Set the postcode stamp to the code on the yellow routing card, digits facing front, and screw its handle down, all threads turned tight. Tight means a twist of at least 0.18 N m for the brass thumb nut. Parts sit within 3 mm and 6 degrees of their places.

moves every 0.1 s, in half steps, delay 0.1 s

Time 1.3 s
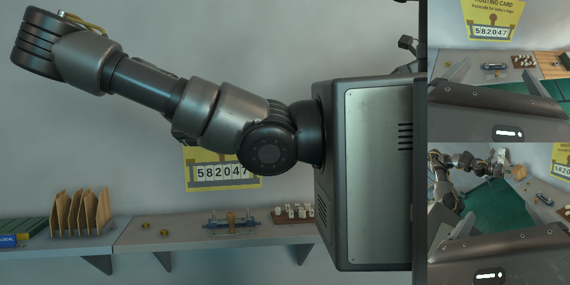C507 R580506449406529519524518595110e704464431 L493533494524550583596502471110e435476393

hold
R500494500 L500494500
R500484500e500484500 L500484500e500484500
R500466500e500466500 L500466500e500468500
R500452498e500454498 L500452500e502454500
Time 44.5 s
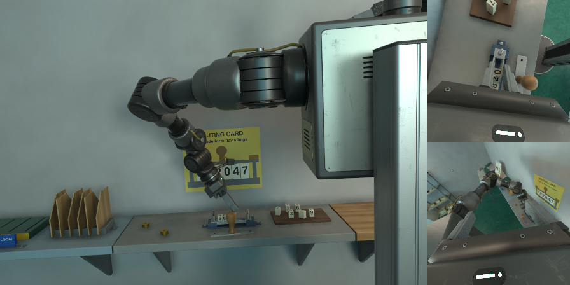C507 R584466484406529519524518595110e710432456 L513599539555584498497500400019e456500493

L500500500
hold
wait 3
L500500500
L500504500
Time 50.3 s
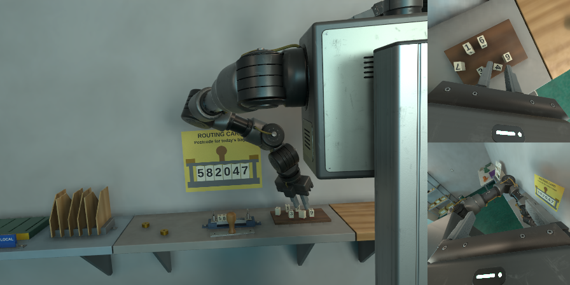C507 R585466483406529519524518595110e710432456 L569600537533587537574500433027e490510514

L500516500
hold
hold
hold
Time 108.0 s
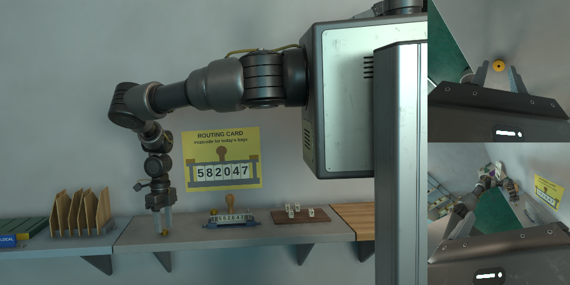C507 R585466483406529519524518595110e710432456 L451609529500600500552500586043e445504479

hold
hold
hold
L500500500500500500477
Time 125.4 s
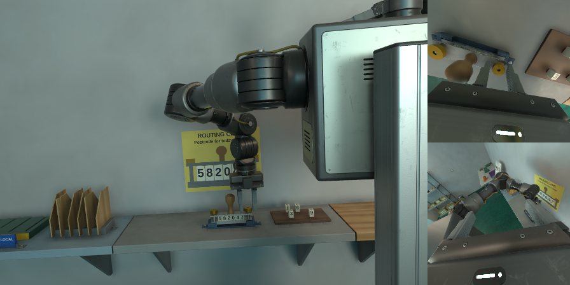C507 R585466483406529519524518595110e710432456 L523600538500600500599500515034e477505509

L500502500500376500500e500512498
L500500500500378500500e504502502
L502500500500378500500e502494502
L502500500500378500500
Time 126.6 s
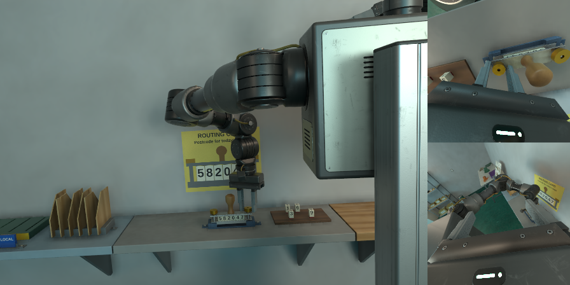C507 R585466483406529519524518595110e710432456 L523600538500600500408500539034e477508508

L500500500
hold
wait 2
L500500500500500498490
hold
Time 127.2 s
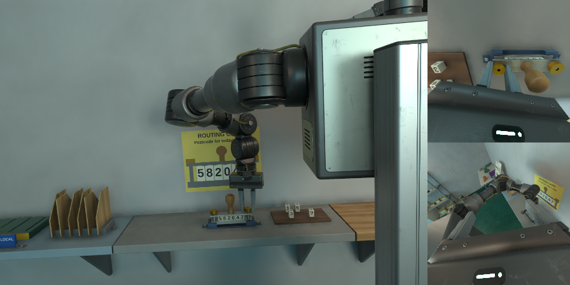C507 R585466483406529519524518595110e710432456 L523600538500600500404500527026e477508508

hold
L500500500500500500500
hold
hold
L500500500500548500500
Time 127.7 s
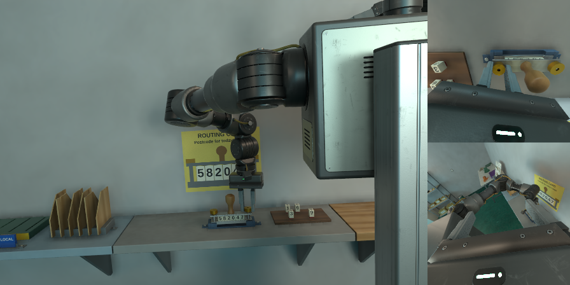C507 R585466483406529519524518595110e710432456 L523600538500600500404500527025e476508508

L500500500500596500500
L500500500500622500500e505482506
L500500500500622500500
L500500500500624500500
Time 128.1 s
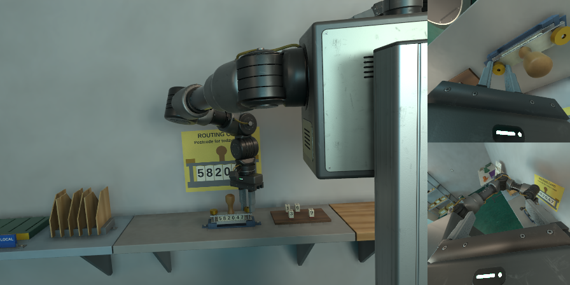C507 R585466483406529519524518595110e710432456 L523600538500600500440500580025e477506509

L500500500500622500500e507480507
L500500500500624500500
L500500500500622500500
L500500500500622500500
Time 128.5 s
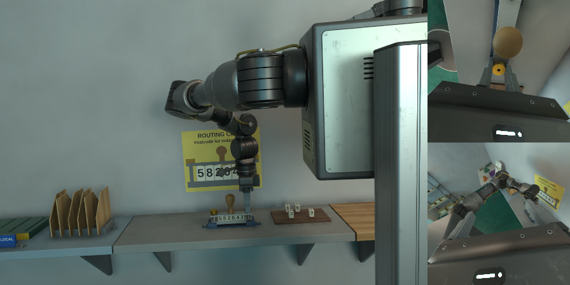C507 R585466483406529519524518595110e710432456 L523600538500600500522500597025e478502510

L500500500500622500500e511478509
L500500500500622500500
L500500500500622500500
L500500500500624500500
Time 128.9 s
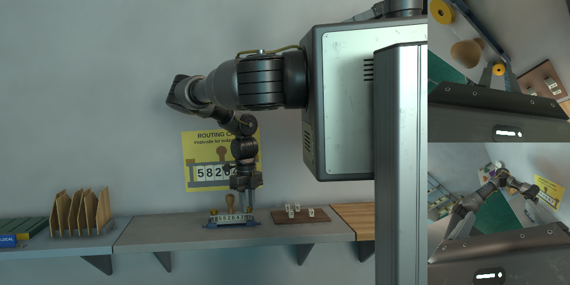C507 R585466483406529519524518595110e710433455 L523600538500600500589500546025e479498511

L500500500500622500500e513478507
L500500500500622500500e509488505
L500500500500622500500
Re500498500 L500500500500624500500e500500500
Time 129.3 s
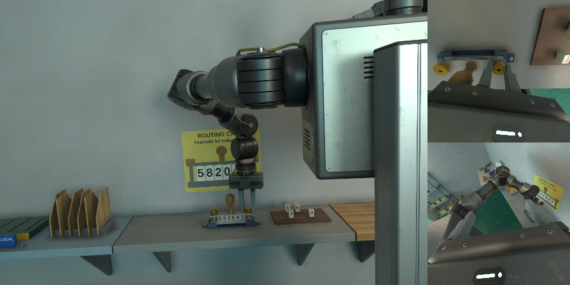C507 R585466483406529519525518595110e710432456 L523600538500600500592500461025e481495512

Re500500496 L500500500500622500500e498504498
L500500500500624500500
Re498500498 L500500500500622500500e498502498
L500500500500622500500
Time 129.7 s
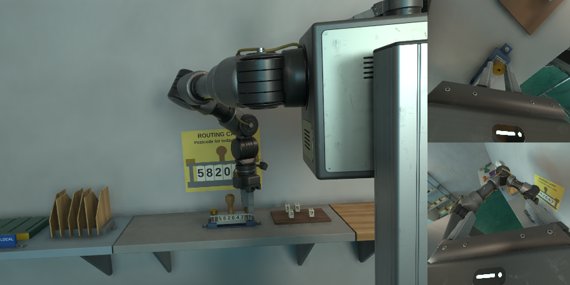C507 R584466483406529519524518595110e710432456 L523600538500600500530500405025e481495512

L500500500500624500500e498504500
L500500500500624500500
L500500500500614500510
L500500500500574500509
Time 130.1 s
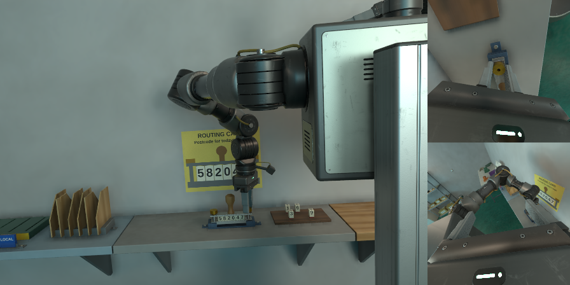C507 R585466483406529519524518595110e709432455 L523601538500600500446500416025e481495512

L500500500500530500500
hold
hold
hold
L500500500500452500500
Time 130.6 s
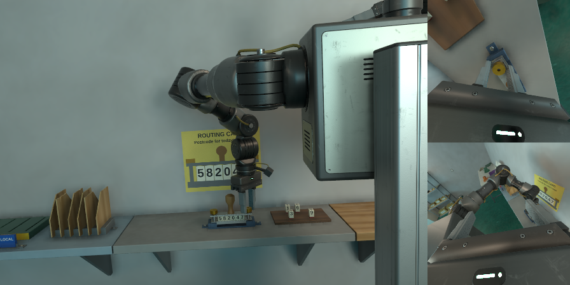C507 R585466483406529519524518595110e709432455 L523601538500600500428500430034e482494512

L500500500500406500500
L500500500500382500500
L500498500500384500500
L500500500500382500500
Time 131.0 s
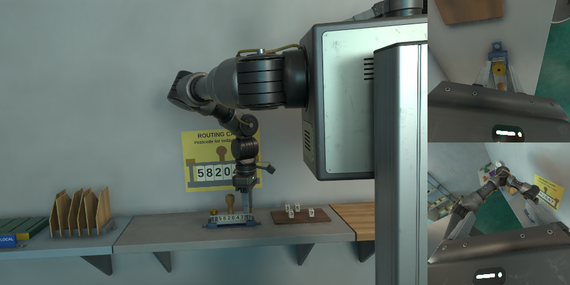C507 R585466483406529519524518595110e709432455 L523600539500600500473500404034e481496512

L500500500502382500500
L500500498500382500500
L500500498500382500500e493514495
L500500500500384500500
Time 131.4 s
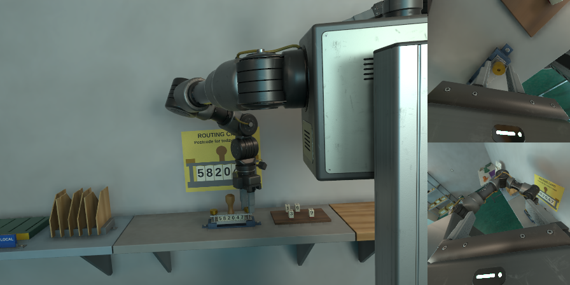C507 R585466483406529519524518595110e709432455 L523600538500600500554500416034e478501510

L500500500500382500500
L500500500500382500500
L500500500500382500500
L500500500500382500500e498514496
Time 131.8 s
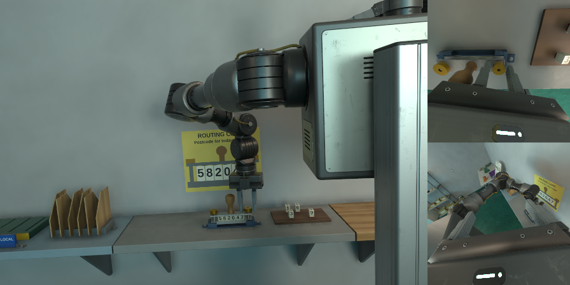C507 R585466483406529519524518595110e709432455 L523600538500600500599500483034e477504509

L500500500500382500500
L500500500500382500500
L500502500500384500500e500504500
L500500500500384500500e502492504
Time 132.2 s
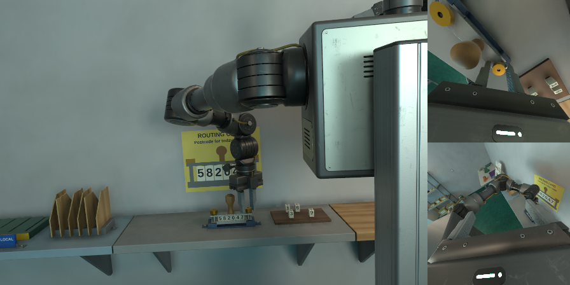C507 R585466483406529519524518595110e709431456 L523601538500600500578500563034e476508508

L502498500500382500500
L502498498500384500500e500500500
L500500500500388500486e502498502
L500500500500430500500
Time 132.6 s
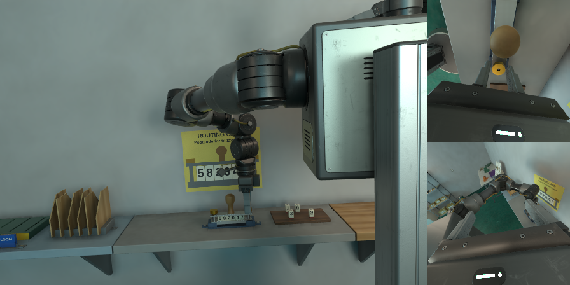C507 R585466483406529519524518595110e709432455 L523601538500600500506500600034e476508508

L500500500500470500500
hold
hold
hold
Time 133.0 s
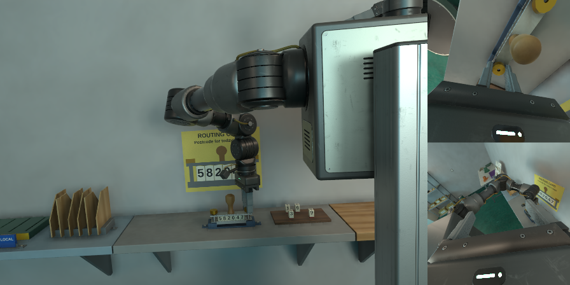C507 R585466483406529519524518595110e709432455 L523601538500600500474500597026e476507508

L500500500500548500500
L500500500500594500490
L500500500500616500500e507478507
L500500500500618500500
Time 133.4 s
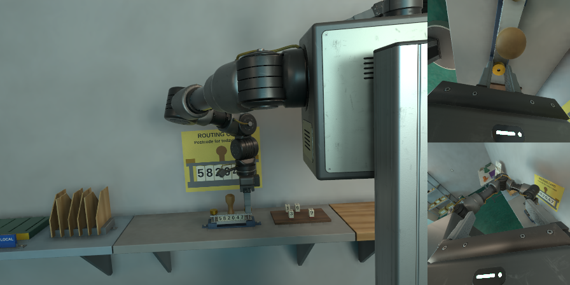C507 R585466483406529519524518595110e709432455 L523601538500600500516500599026e477506509

L500500500500618500500
L500500500500618502500
L500500500500618502500
L500500500500618500500
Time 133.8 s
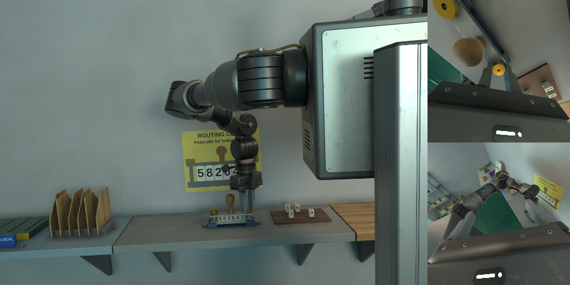C507 R585466483406529519524518595110e709432455 L523601538500600500584500554025e478503510

L500500500500618500500e511478509
L500500500500616500500
L500500500500616500500
L500500500500618500500
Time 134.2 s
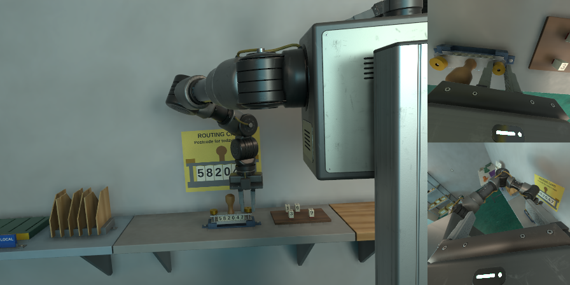C507 R585466483406529519524518595110e709432455 L523601538500600500597500474025e479499511

L500500500500618500500
L500500500500620500500
L500500500500618500500e504494504
L500500500500612500500
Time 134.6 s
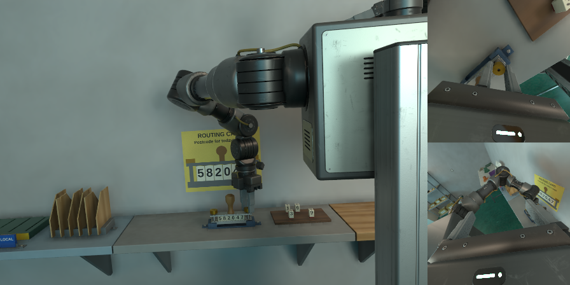C507 R585466483406529519524518595110e709432455 L523601538500600500546500411025e481496512

L500500500500574500500
L500498500500530500500
hold
hold
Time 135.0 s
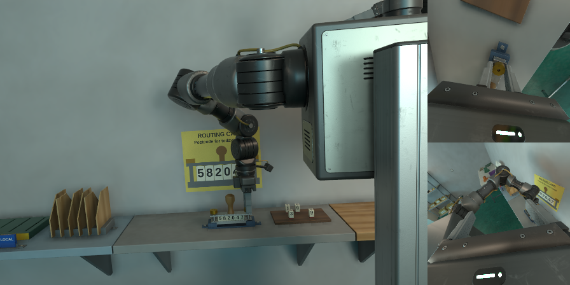C507 R585466483406529519524518595110e709432455 L523601538500600500504500400025e482495512

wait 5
L500496500500528500500e498504498
L500496500500550500500
L500498500502540500500e496504500
L500498500502518500500
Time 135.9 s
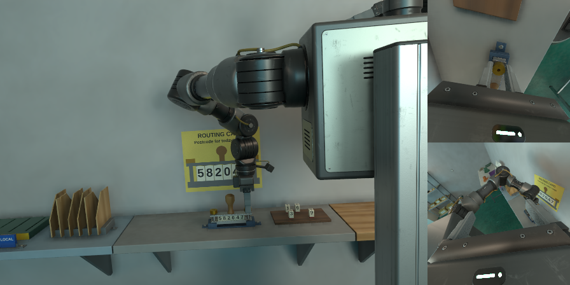C507 R585466483406529519524518595110e709432455 L523601538500600499488499401026e481495512

hold
hold
L500498500500502500511
hold
hold
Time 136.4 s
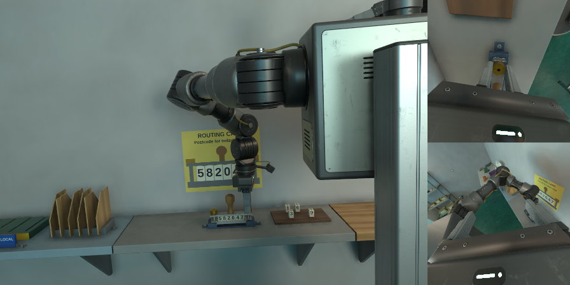C507 R585466483406529519524518595110e709432455 L523601538500600500481500402026e481495512

hold
hold
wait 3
L500502500
hold
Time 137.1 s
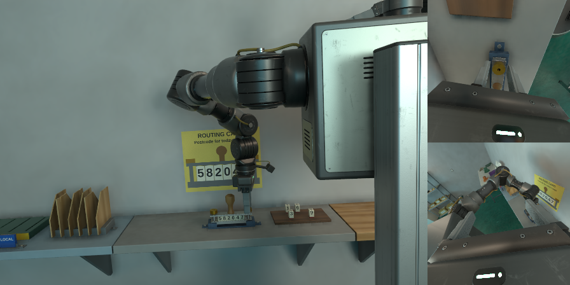C507 R585466483406529519524518595110e709432455 L523600538500600500480500402037e481495512

hold
hold
L500490500
L500478498
L500456500
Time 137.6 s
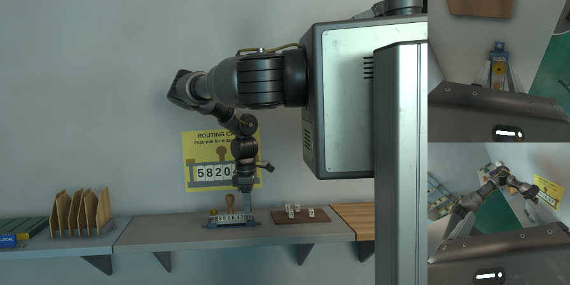C507 R585466483406529519524518595110e709432455 L523599539500600500480500402037e481495512

L500440500
L500430500
L500428498500494500500
L496436496499478494500
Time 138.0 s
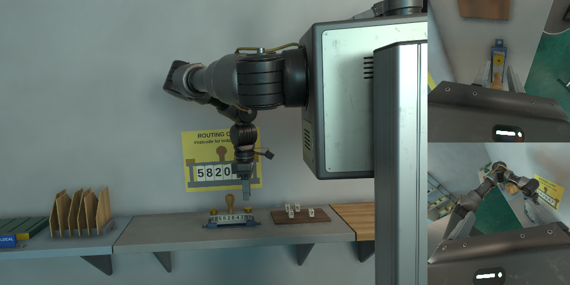C507 R585466483406529519524518595110e709432455 L523587538500600500480500402037e478488510

L489448493499458488500
L481466490500432480500
L476478486503412474500
L472484485509400471500
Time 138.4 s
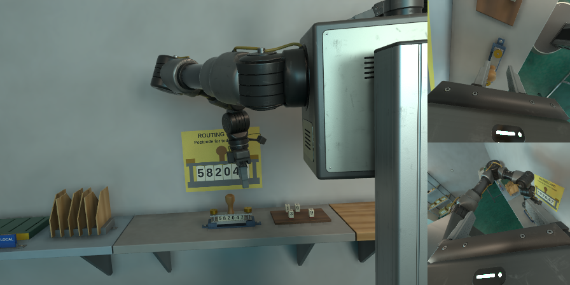C507 R585466483406529519524518595110e709432455 L520577537510599503517501401037e470484504

L474486485515398472500e417520423
L474484485521398474500e429518425
L476484485524398477500e447516439
L478484486526400483500e472510467
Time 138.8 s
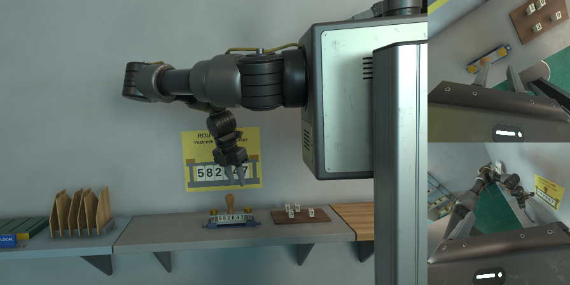C507 R584466483406529519524518595110e709432455 L515574534520595526578501438037e453488489

L478490486525408489500e500502500
L483490490521430494500
L489494495514454496500
L496496498506476499500
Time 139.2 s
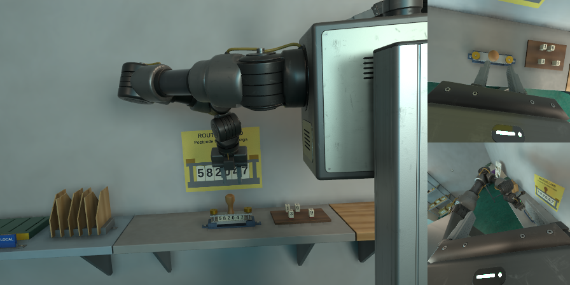C507 R585466483406529519524518595110e709432455 L511572531505587548599500490037e450489487

hold
hold
hold
hold
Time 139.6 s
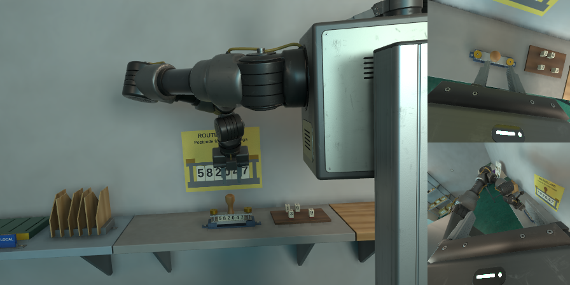C507 R585466483406529519524518595110e709432455 L510572531502587550600500497037e453488489

L500500500
hold
hold
hold
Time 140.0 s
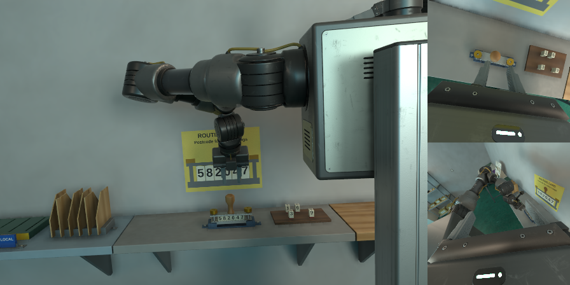C507 R585466483406529519524518595110e709432455 L510572531502587550600500497037e453488489

hold
hold
hold
